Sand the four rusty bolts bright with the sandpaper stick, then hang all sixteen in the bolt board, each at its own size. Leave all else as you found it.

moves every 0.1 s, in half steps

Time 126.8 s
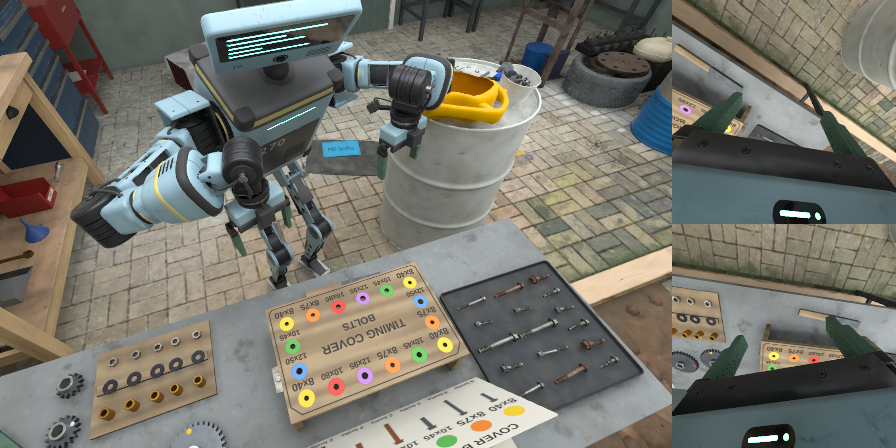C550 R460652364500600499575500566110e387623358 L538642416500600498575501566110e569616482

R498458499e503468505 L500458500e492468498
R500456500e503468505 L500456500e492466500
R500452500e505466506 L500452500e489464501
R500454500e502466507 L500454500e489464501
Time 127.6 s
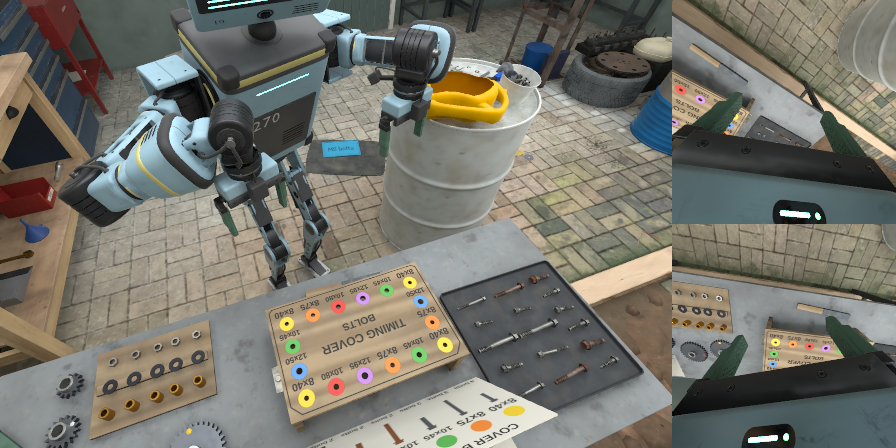C550 R460633364500600499575501566110e389610360 L538624416501600498575500566110e564603482

R502498499502500501500e505500506 L501498498501500502500e492502500
R501506498e504510501 Le497510497
L500504500
R500492500498500499500 L500492500
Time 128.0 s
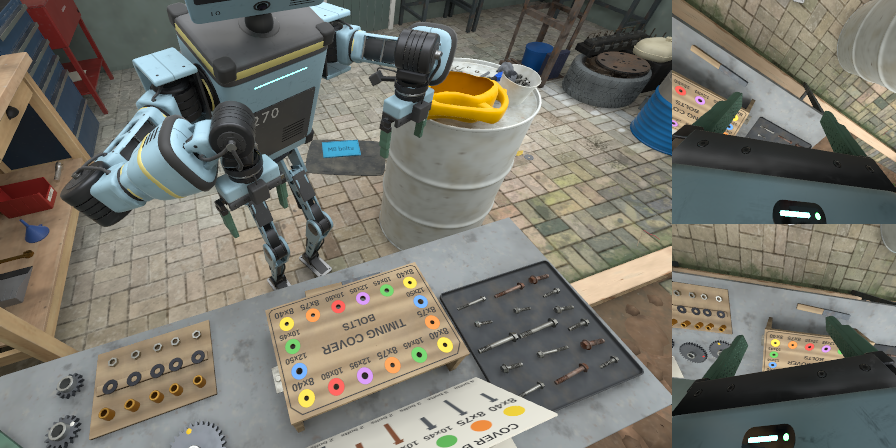C550 R460634364500600500575500566110e389611361 L539625416500600499575501566110e563604482

hold
hold
B502502498
B507506494
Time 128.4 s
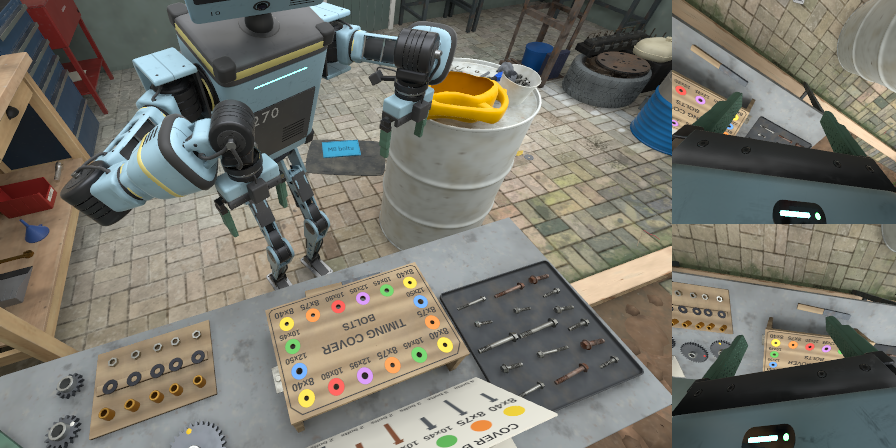C550 R460634364500600500575501566110e390611361 L539625416500600499575501566110e563604482

B513511489
B518516485
B523521481
B528525476
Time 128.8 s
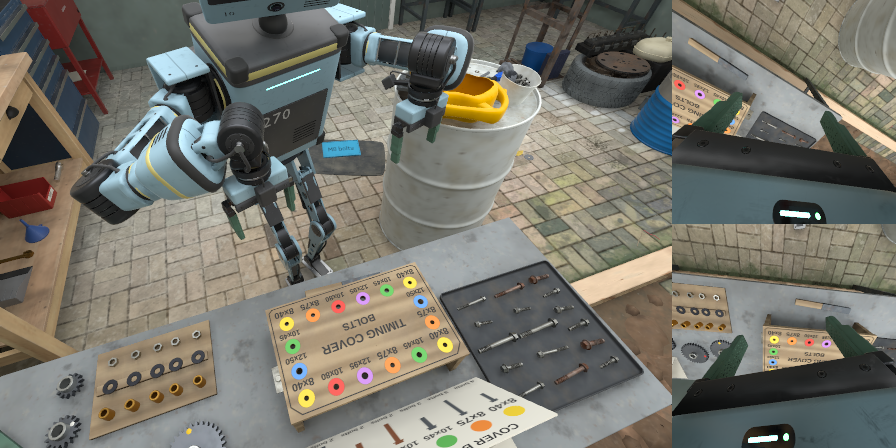C550 R464634362500600500578501563110e394611362 L545625411500600499578501563110e572604475

B533528473
B536531470
B538533468
B540535466
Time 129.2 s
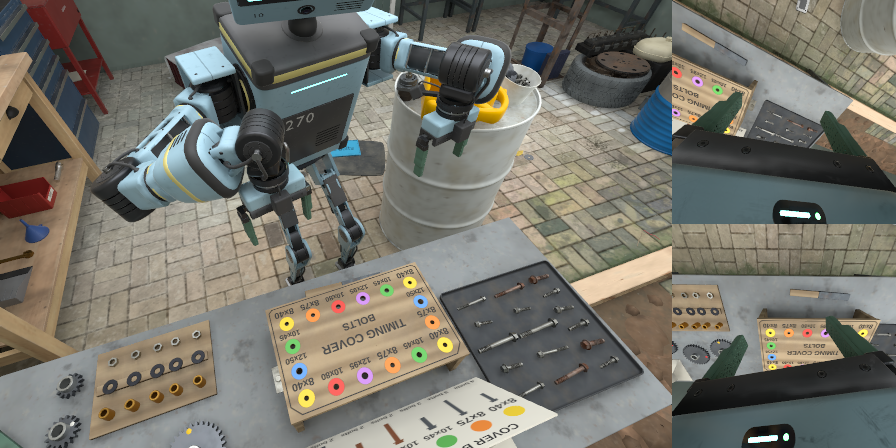C550 R472634357499600500583501555110e402610363 L557625398500600499583501556110e590604460

B541536465
B541536465
B541535466
B539533468
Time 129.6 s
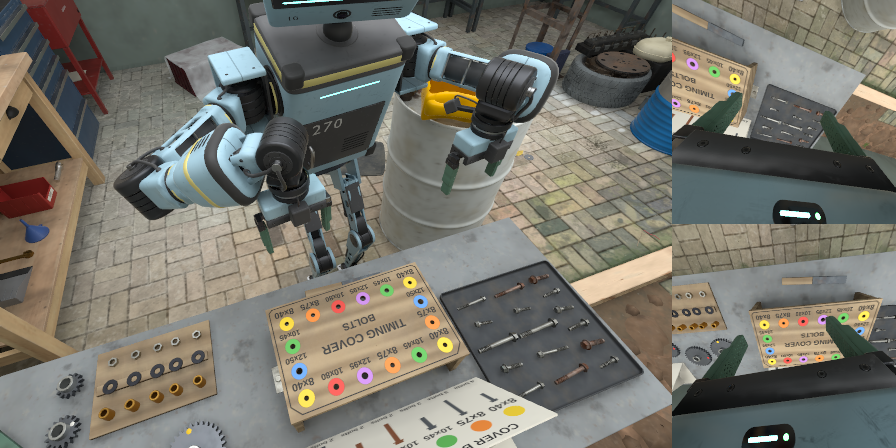C550 R482634350499600500589501545110e412610364 L572625381499600499589501546110e609604441

B537531470
B533529472
B529526475
B525522478
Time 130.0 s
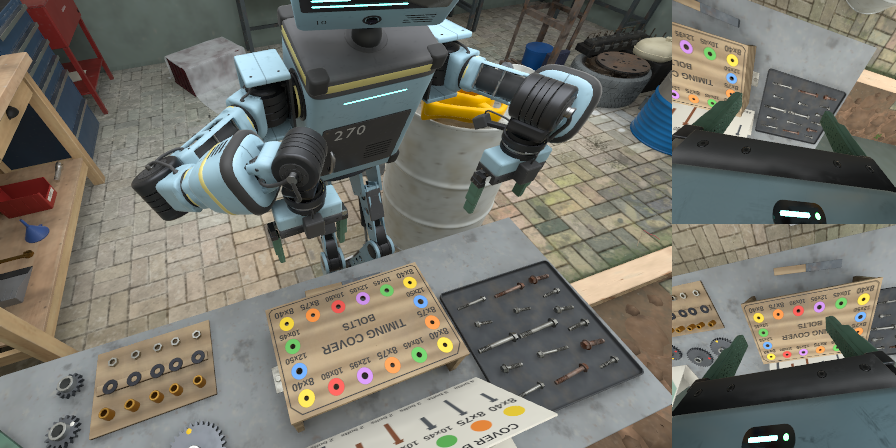C550 R489634344499600500593501538110e420610364 L580625368499600499592501538110e623604423

B520518483
B515513487
B509508492
hold
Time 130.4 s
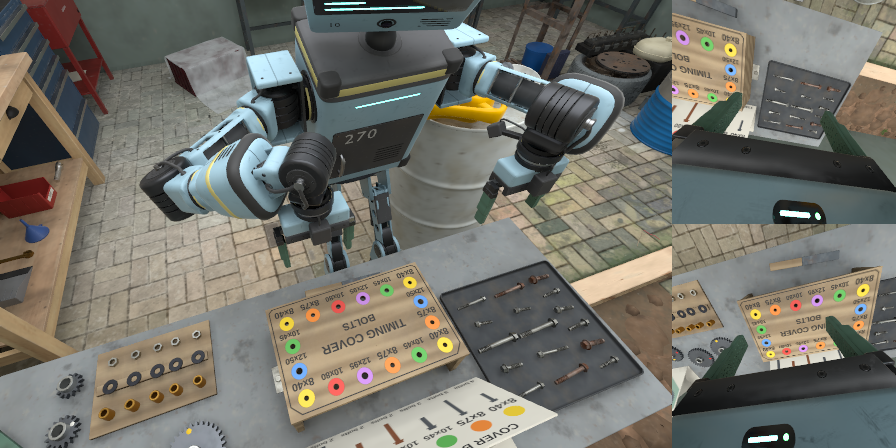C550 R491634341499600500594501534110e424610364 L584625362499600499594501535110e629604415

hold
hold
hold
hold
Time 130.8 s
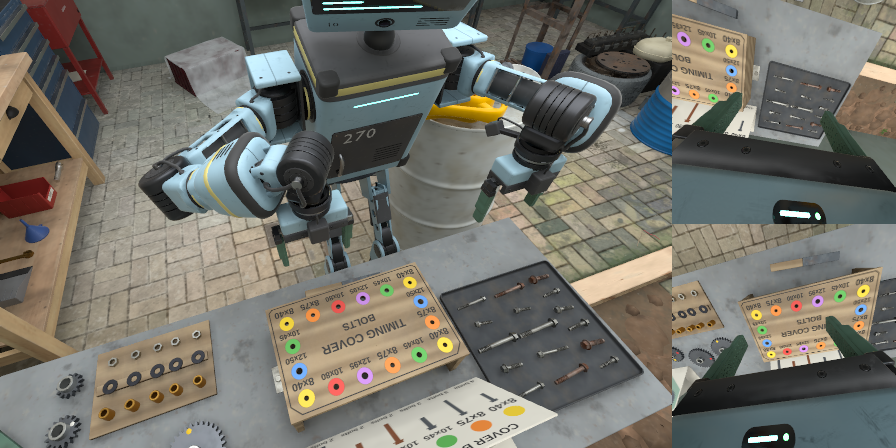C550 R491634342499600500594501534110e424610364 L583624362499600499594501535110e629604415

hold
L498500499
L497502497498502501500
L494504492495506503500
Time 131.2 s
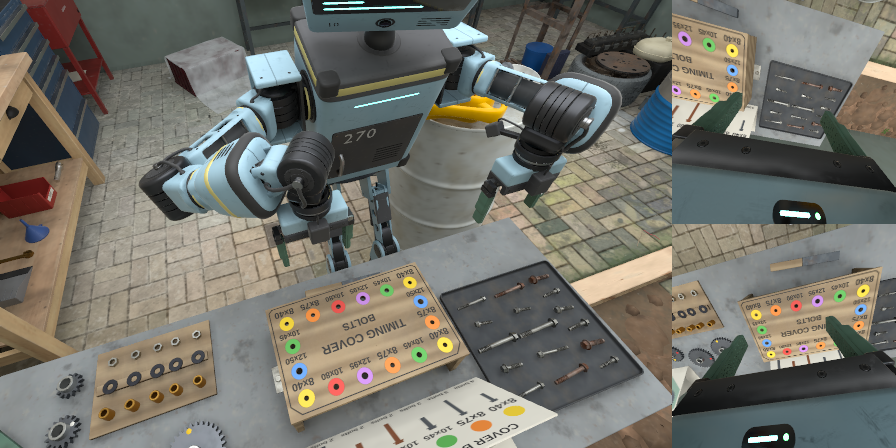C550 R491634342499600500594501534110e424610364 L583625361499600498594502534110e629604415

L493506488493510504500
L490508485490512505500
L487508480488514505500
L484510475486516506500
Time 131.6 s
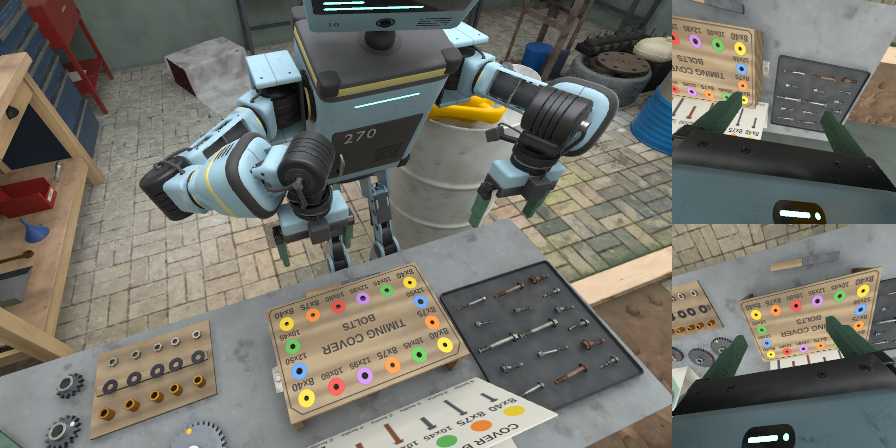C550 R491634342499600500594501534110e424610364 L580626358495599490597508524110e629606415

L481510472481520507500
L480510467479522508500
L477508464475526507500
L476508462473528507500
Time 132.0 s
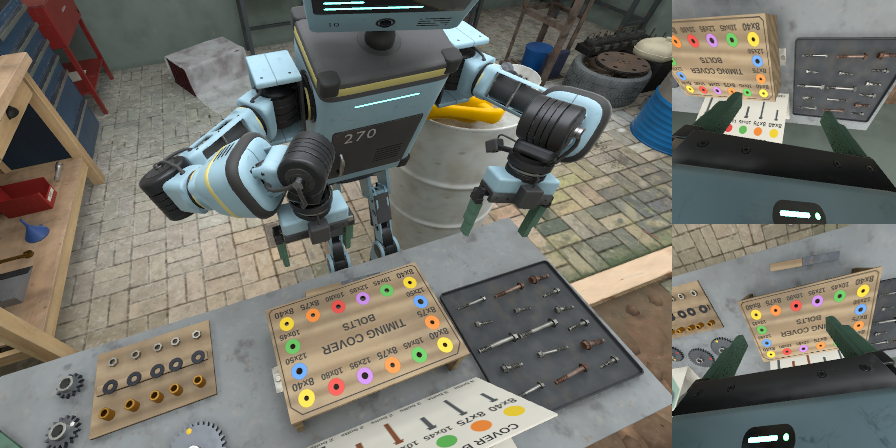C550 R491634342499600500594501534110e424610364 L576629350486596476599515505110e630609415

L472504459469530506500
L471500456465532505500
L471496456460534503500e501534502
L470492454456536502500e503540505
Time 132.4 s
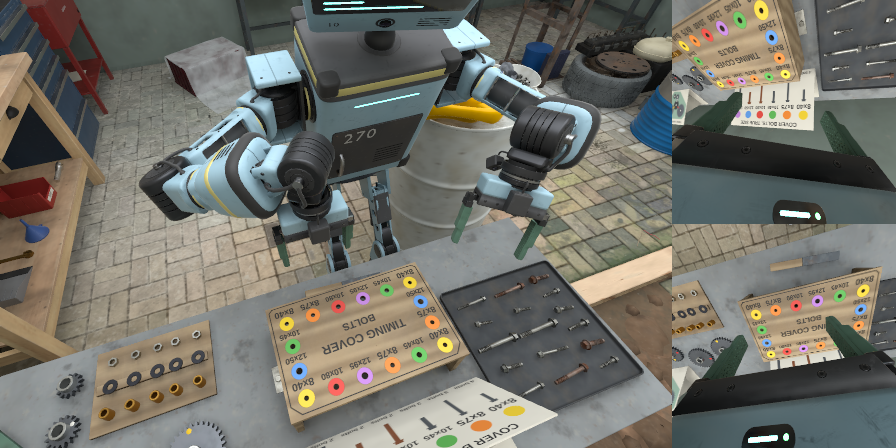C550 R491634342499600500594501534110e424610364 L569628341475586455596515476110e630615415

L470486454452538499500e503536505
L469478456449538496500e502534507
L471472458443538494500e502538509
L471464463440536491500e504538509
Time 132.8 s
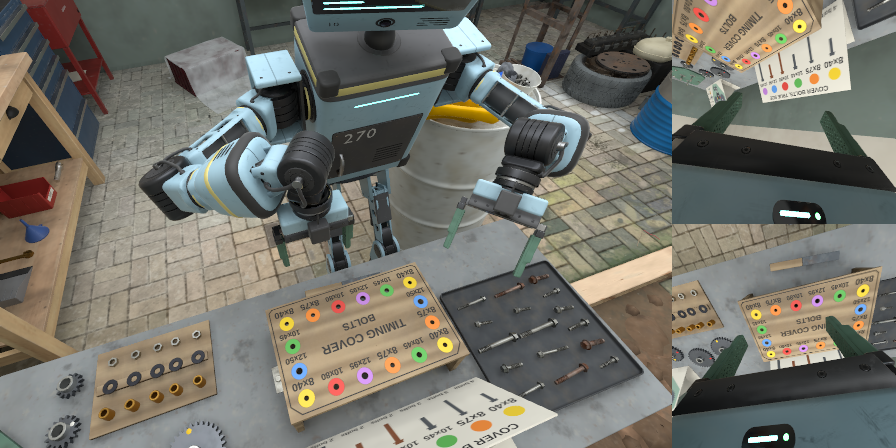C550 R491634342499600500594501535110e424610364 L563623331462565434585495447110e630623417

L475458466436534485500e503538511
L475450470430532482500e501540511
L479440477426528476500e500538513
L486438485420524473500e502540515
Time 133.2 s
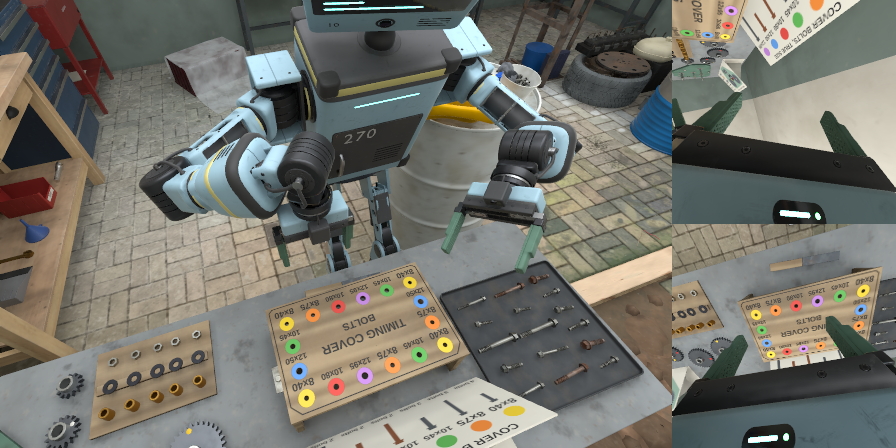C550 R491634342499600500594501534110e424611364 L558611325453532417567452444110e631631419

L492426491416520467500e502538515
L498426499415512463500e502536515
L499426510412506460500e504532516
L503426520409502455500e505526518
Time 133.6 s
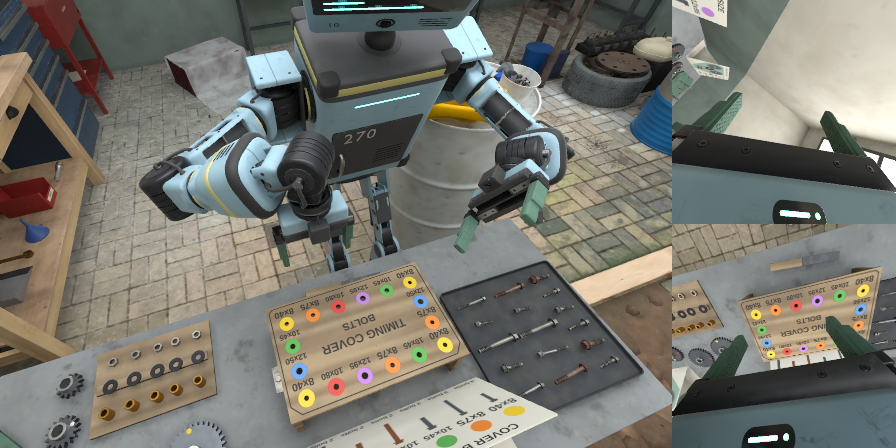C550 R491634342499600500594501534110e424610364 L558595326449490414542411485110e632638422

L502432530408498450500
L497442539407494446500
L489460545412492443500
L482474549415492442500
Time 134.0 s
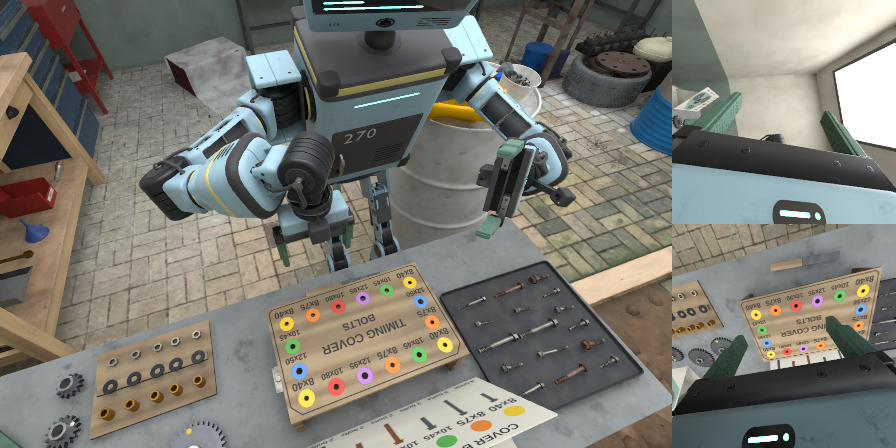C550 R491634342499600500594501535110e424610364 L556584335442459430502413549110e633641426

L474490553417494441500
L470512554422494440500
L465530555425496436500
L464548552427500435500e512498510
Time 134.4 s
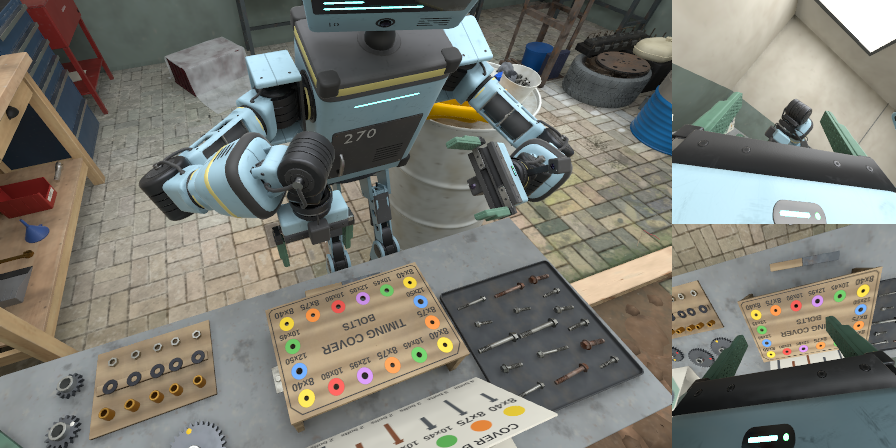C550 R491634342499600500594501534110e424610364 L549588347423456453468463587110e636642428

L465566550432504434500e510500509
L470586545436506434500e509500511
L478596541437508432500e511498512
L487608536441510431500e510498509
